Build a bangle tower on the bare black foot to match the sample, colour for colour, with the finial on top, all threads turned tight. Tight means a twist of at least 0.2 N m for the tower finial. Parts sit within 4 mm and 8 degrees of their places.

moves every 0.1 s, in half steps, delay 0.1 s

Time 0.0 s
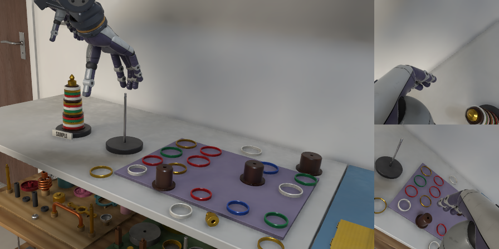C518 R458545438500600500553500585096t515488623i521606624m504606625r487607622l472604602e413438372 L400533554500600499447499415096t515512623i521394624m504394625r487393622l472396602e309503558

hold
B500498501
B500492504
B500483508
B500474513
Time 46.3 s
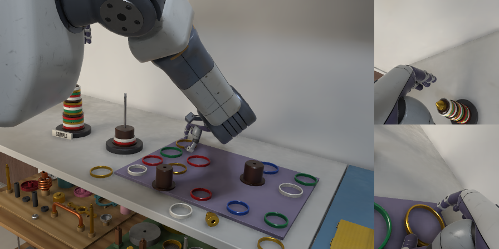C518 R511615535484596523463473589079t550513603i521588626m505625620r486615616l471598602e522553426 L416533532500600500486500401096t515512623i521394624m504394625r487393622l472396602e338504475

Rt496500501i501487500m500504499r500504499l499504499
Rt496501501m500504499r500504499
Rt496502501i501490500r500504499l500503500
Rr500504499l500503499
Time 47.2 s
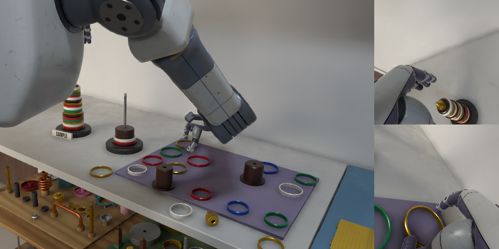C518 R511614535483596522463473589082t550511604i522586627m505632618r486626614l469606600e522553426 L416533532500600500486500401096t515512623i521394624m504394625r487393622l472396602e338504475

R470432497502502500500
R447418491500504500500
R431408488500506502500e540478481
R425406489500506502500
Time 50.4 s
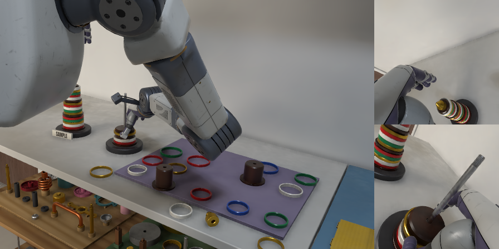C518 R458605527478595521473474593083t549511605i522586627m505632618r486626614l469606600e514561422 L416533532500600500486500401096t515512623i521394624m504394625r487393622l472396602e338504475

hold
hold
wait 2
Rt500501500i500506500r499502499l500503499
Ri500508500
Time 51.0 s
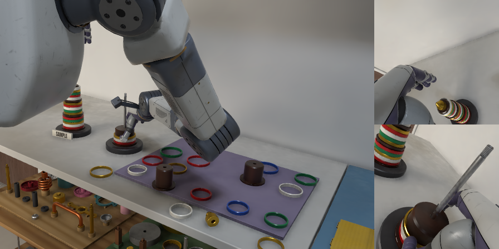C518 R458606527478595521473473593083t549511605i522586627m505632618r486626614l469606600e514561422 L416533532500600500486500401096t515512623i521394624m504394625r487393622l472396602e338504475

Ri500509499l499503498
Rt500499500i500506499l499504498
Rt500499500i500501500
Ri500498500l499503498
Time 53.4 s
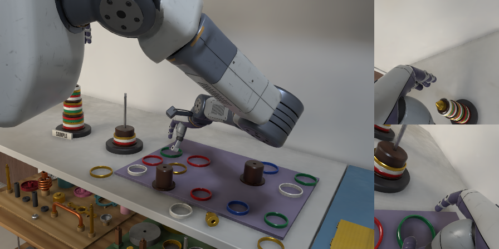C518 R498607515485597520463476590088t549510605i521595625m505632618r485627613l467613596e541547409 L416533532500600500486500401096t515512623i521394624m504394625r487393622l472396602e338504475

R500500502
hold
hold
R500518500
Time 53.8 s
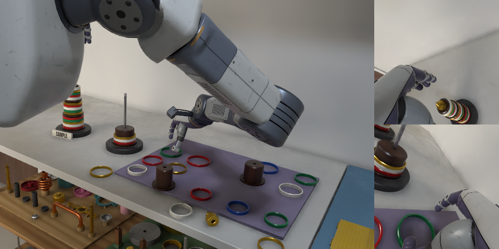C518 R498607515485597520463476590088t549510605i521595625m505632618r485627613l467613596e541547409 L416533532500600500486500401096t515512623i521394624m504394625r487393622l472396602e338504475

R500534500502502500500
R500540500
R500534500
R500520500
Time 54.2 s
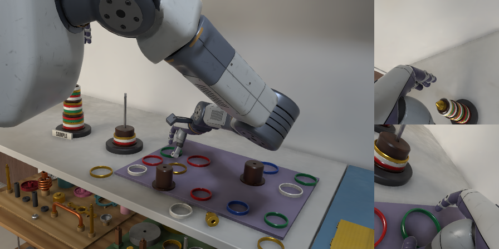C518 R498612516485597521464475590088t549510605i521595625m505632618r485627613l467613596e539549410 L416533532500600500486500401096t515512623i521394624m504394625r487393622l472396602e338504475

hold
hold
Ri500494500
Ri500490501
Ri500490501
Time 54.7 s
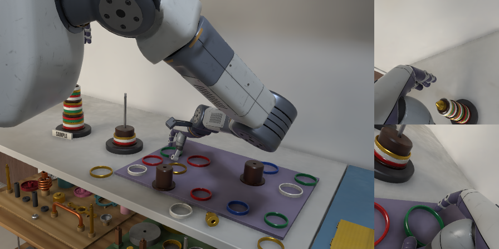C518 R498614516485597521464475590087t549510605i521593625m505632618r485627613l467613596e538549410 L416533532500600500486500401096t515512623i521394624m504394625r487393622l472396602e338504475

Ri500490500
Rt500501500i501490500
R500502498i501490500
Ri501490499
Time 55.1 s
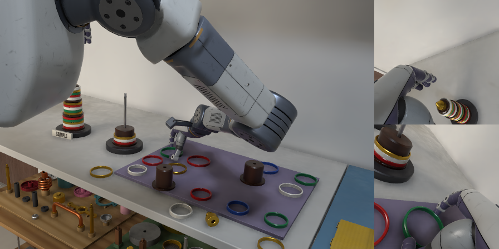C518 R498614516485597521464475590084t550508605i521584626m505632618r485627613l467613596e538549410 L416533532500600500486500401096t515512623i521394624m504394625r487393622l472396602e338504475

Ri501490499
R500502500
Rl500503498
hold
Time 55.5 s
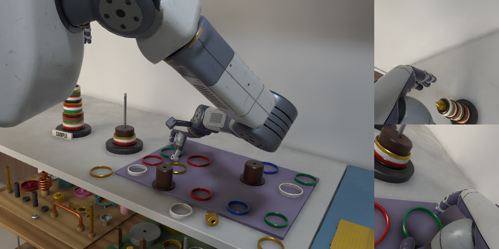C518 R498614515485597521464475590084t551508605i522582626m505632618r485627613l467614596e538549410 L416533532500600500486500401096t515512623i521394624m504394625r487393622l472396602e338504475

hold
R500484502
R496462502
R481434508
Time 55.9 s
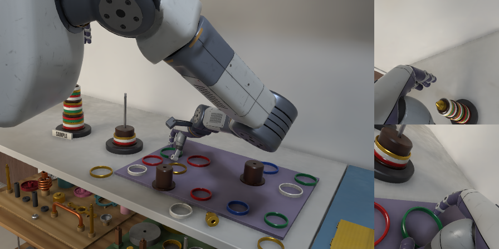C518 R498612516485597521464475590084t552508605i522582626m505632618r485627613l467616594e539548409 L416533532500600500486500401096t515512623i521394624m504394625r487393622l472396602e338504475

R463418511500502500500
R452406516500504500500
R448404518500506500500
R446402519500506502500
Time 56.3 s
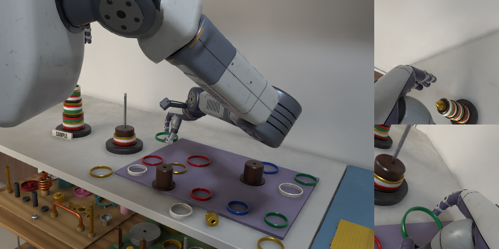C518 R492599517485597521465475590084t552508605i522582626m505632618r485627613l467616594e540547411 L416533532500600500486500401096t515512623i521394624m504394625r487393622l472396602e338504475

R446404517500506502500
R448404518
R446408517500504500500
R434416520500504500500
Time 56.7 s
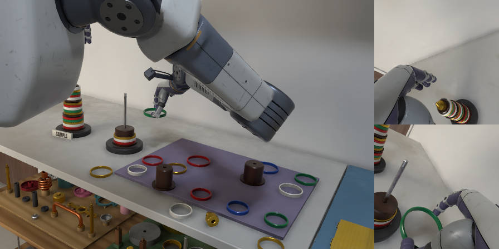C518 R482580521485597522469475592083t552508605i522582626m505632618r485627613l467616594e537546416 L416533532500600500486500401096t515512623i521394624m504394625r487393622l472396602e338504475

R424432523
R417458527498502500500e453496558
R421478525e451500552
R438494521e459504537
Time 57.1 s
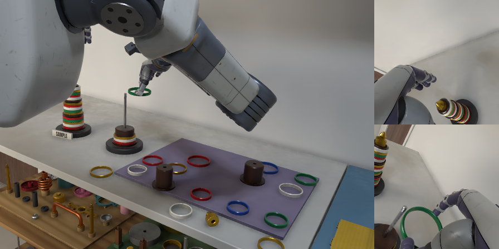C518 R466566526486597521471475592084t552508605i522582626m505632618r485627613l467616594e528545430 L416533532500600500486500401096t515512623i521394624m504394625r487393622l472396602e338504475

R457500512e470506523
R479500506502500502500
R492500501
R500500500
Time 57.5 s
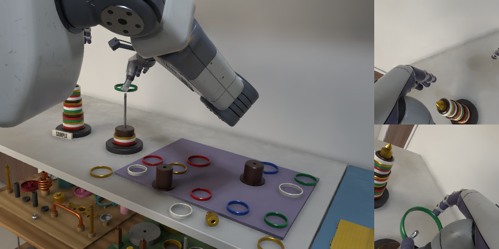C518 R459565528485597521471475592084t552508605i522582626m505632618r485627613l467616594e524546433 L416533532500600500486500401096t515512623i521394624m504394625r487393622l472396602e338504475

hold
hold
R500520500
R500544500498500498500
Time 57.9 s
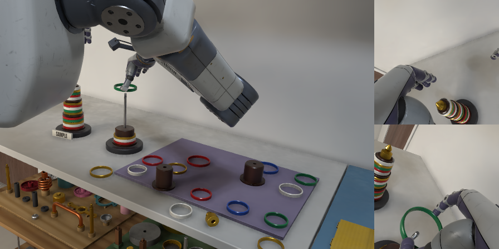C518 R458565528485596522471475592084t552508605i522582626m505632618r485627613l467616594e524546433 L416533532500600500486500401096t515512623i521394624m504394625r487393622l472396602e338504475

R500574500496500498500
R500590500496500498500
R500604500496500498500
R500602500496500498500
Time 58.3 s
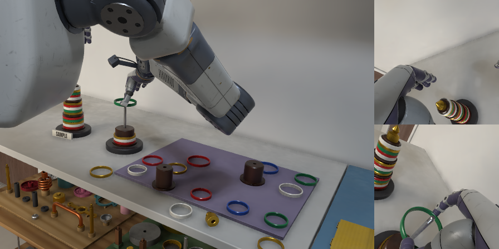C518 R459583528486597519471478593084t552508605i522582626m505632618r485627613l467616594e521551430 L416533532500600500486500401096t515512623i521394624m504394625r487393622l472396602e338504475

R500588500
R500570498498500500500
R500550500
R500542500
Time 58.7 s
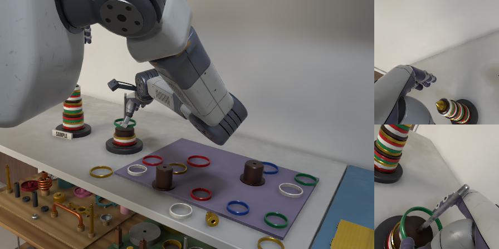C518 R459598528487598517470479593083t552508605i522582626m505632618r485627613l467616594e518555428 L416533532500600500486500401096t515512623i521394624m504394625r487393622l472396602e338504475

R500534500
R500530500
R500518500
hold
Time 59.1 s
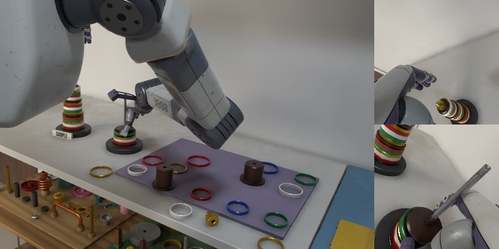C518 R459603528487598517470479593083t552508605i522582626m505632618r485627613l467616594e516557427 L416533532500600500486500401096t515512623i521394624m504394625r487393622l472396602e338504475

hold
hold
Rt500501500i500510500l500499501
hold
Ri499510499
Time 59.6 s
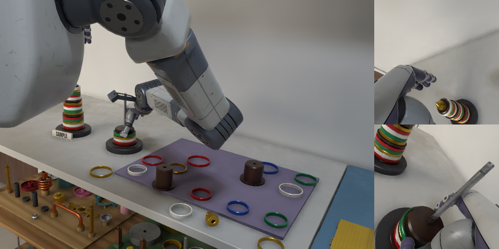C518 R459603528487598518470479593085t551508605i522586626m505632618r485627613l467616594e516557427 L416533532500600500486500401096t515512623i521394624m504394625r487393622l472396602e338504475

Rt500499500i499507499
Ri499503500
Ri500501500
Ri500499500
Ri500499500
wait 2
R524498498e520488498
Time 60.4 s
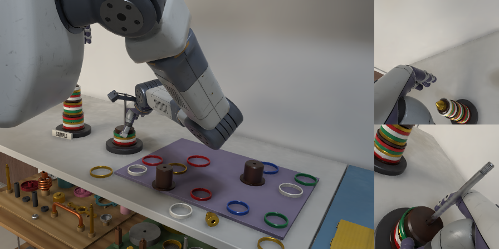C518 R459603528487598518470479593090t552507605i521594625m505632618r485627613l467615594e516557427 L416533532500600500486500401096t515512623i521394624m504394625r487393622l472396602e338504475

R551494494
R585490489
R602488481500498500500
R615494468500496500500
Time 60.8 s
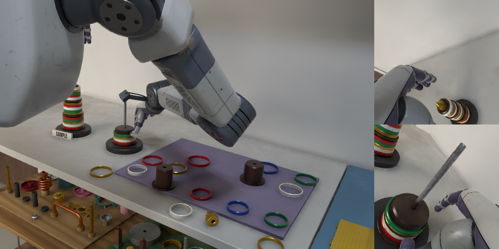C518 R473602526487598518470479593090t552507605i521594625m505632618r485627613l467615594e526552423 L416533532500600500486500401096t515512623i521394624m504394625r487393622l472396602e338504475

R612504456502494500500
R609514445502492500500
R607514443502492500500
R607514443502492500500
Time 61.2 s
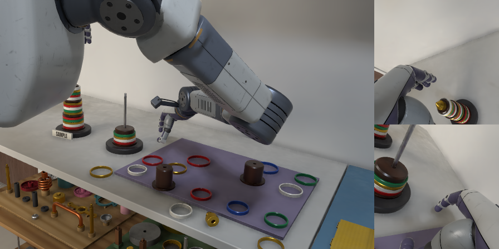C518 R494603517486597518466478591090t552507605i521594625m505632618r485627613l467615594e540546412 L416533532500600500486500401096t515512623i521394624m504394625r487393622l472396602e338504475

R607514443502492500500
R601514447502492502500
R591514452502494502500
R569510464502496500500
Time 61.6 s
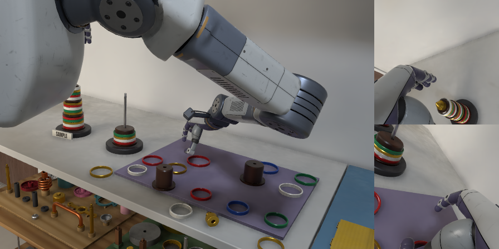C518 R514606506485597519462476589090t552507605i521594625m505632618r485627613l467615594e549539401 L416533532500600500486500401096t515512623i521394624m504394625r487393622l472396602e338504475

R546506474500496500500
R523502488
hold
hold
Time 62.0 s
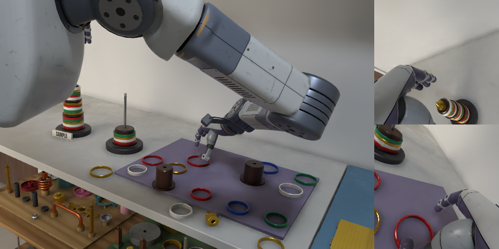C518 R520606503484597519460476588090t552507605i521594625m505632618r485627613l467615594e551538397 L416533532500600500486500401096t515512623i521394624m504394625r487393622l472396602e338504475

hold
R498518500
R498536498502500500500
R498542498
R498534500
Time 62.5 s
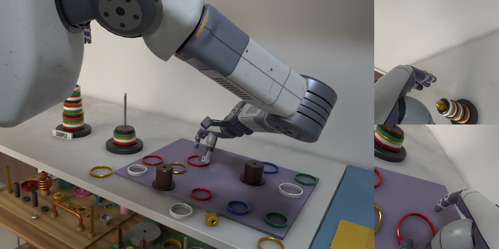C518 R520611503484597520460475588090t552507605i521594625m505632618r485627613l467615594e549541397 L416533532500600500486500401096t515512623i521394624m504394625r487393622l472396602e338504475

R500520500
hold
hold
R500500500
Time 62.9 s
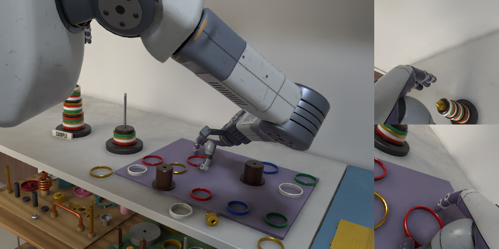C518 R520614503484597520460475588090t552508605i521594625m505632618r485627613l467615594e548543398 L416533532500600500486500401096t515512623i521394624m504394625r487393622l472396602e338504475

hold
Ri500490501
hold
Ri500490500
Ri500490500
Ri500490500
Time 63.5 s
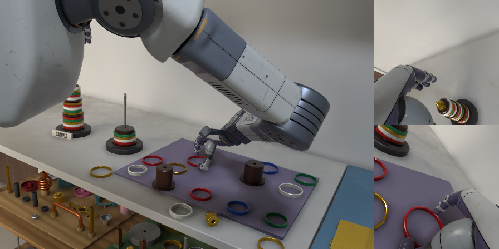C518 R520614503484597520460475588085t552507605i521584626m505632618r485627613l467615594e548543398 L416533532500600500486500401096t515512623i521394624m504394625r487393622l472396602e338504475

Rt500501500i500490499
Ri500490499
hold
Ri500493500
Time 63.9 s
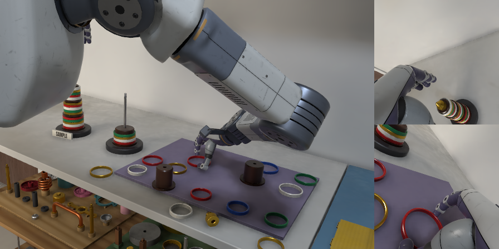C518 R520614503484597520460475588084t553506605i521580626m505632618r485627613l467615594e548543398 L416533532500600500486500401096t515512623i521394624m504394625r487393622l472396602e338504475

hold
hold
R498484500t498503501
R492462503e518470504
R468438517
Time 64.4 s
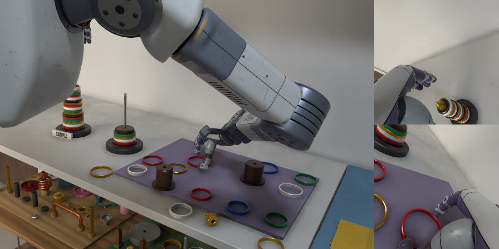C518 R519612503484597520460475588084t553506605i521579626m505632618r485627613l467615594e549541398 L416533532500600500486500401096t515512623i521394624m504394625r487393622l472396602e338504475

R442428525500502500500i500493499
R423422533500504502500i500492499
R419422535
R419424535498504502500
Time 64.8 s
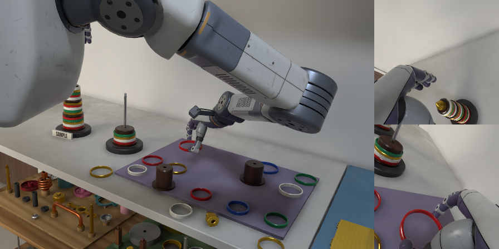C518 R508598508484597520461475589084t552505605i521578626m505632618r485627613l467615594e550536403 L416533532500600500486500401096t515512623i521394624m504394625r487393622l472396602e338504475

R419424535498504502500
R421424535500506502500
R419422535
R417422535500504502500
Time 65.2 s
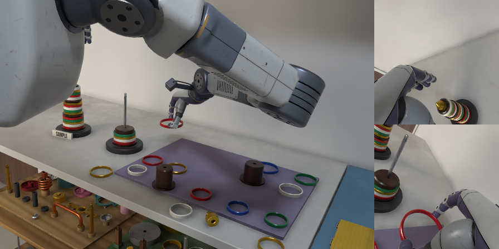C518 R492583515484597520464475590084t552505605i521578626m505632618r485627613l467615594e546537412 L416533532500600500486500401096t515512623i521394624m504394625r487393622l472396602e338504475

R417424535500504500500
R412432538500504500500
R410444540
R410464538500502500500
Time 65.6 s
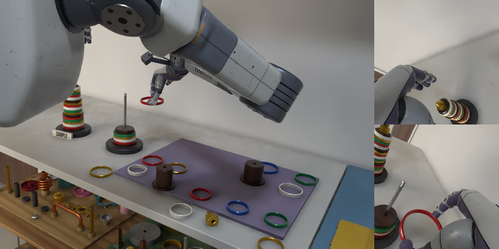C518 R478570521484597521467475591084t552505605i521578626m505632618r485627613l467615594e540538421 L416533532500600500486500401096t515512623i521394624m504394625r487393622l472396602e338504475

R415482535
R431494528
R454498520
R477500510
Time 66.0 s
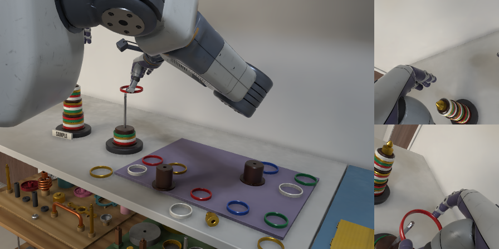C518 R461565528484597520467475591084t552505605i521578626m505632618r485627613l467615594e528540434 L416533533500600500486500401096t515512623i521394624m504394625r487393622l472396602e338504475

hold
hold
hold
hold
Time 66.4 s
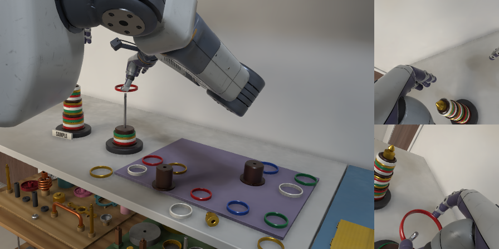C518 R459565529484597521467475591084t552505605i521578626m505632618r485627613l467615594e527540434 L416533532500600500486500401096t515512623i521394624m504394625r487393622l472396602e338504475

R500524500498500502500e502504496
R500552500e499512492
R500586500496500504500
R498604502496500504500
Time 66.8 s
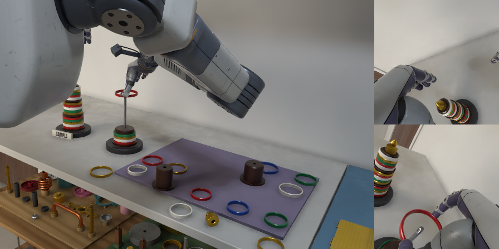C518 R458574529483597519468476592084t552505605i521578626m505632618r485627613l467615594e526542433 L416533532500600500486500401096t515512623i521394624m504394625r487393622l472396602e338504475

R498612500496500504500
R498604500498500504500
R498584500498500504500
R498564500
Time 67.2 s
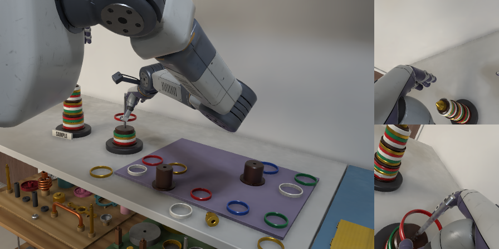C518 R458592529481597517468478592084t552505605i521578626m505632618r485627613l467615594e523548431 L416533532500600500486500401096t515512623i521394624m504394625r487393622l472396602e338504475

R500544500
R500532500
R500516500
R500506500
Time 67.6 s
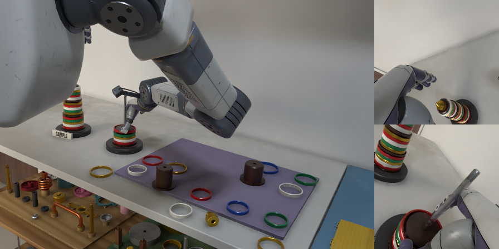C518 R458601529480597516468478592084t552505605i521578626m505632618r485627613l467615594e520551430 L416533532500600500486500401096t515512623i521394624m504394625r487393622l472396602e338504475

hold
hold
Rt500501500i500510500
Rt500501500
Rt500499500i499510500
